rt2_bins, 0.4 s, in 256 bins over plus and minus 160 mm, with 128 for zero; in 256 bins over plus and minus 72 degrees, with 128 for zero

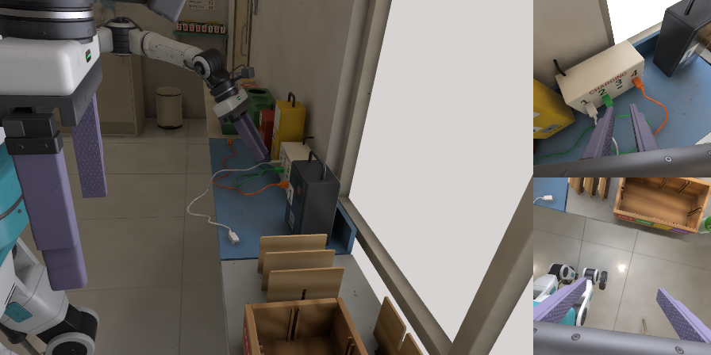R 300 -360 279, 0 0 -100, 0 -100 0, 128. L 619 175 100, 50 -27 -82, -49 -87 -1, 29. Base. Camera 378 -673 488, 26 85 -46, 96 -25 8

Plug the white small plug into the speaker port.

0 128 128 128 128 128 128 0 75 47 125 128 128 72 206 128 128 128
